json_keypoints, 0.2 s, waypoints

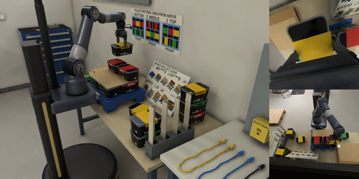R 529 260 381, 1 0 -100, 6 -100 0, 109. Base. Camera -231 -1360 841, 43 79 -44, 88 -48 -2
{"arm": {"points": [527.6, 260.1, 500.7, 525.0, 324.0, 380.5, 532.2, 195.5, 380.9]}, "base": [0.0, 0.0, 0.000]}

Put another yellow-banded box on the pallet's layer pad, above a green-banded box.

{"arm": {"points": [456.5, 252.7, 502.2, 452.9, 308.9, 382.4, 460.0, 197.1, 382.1]}}
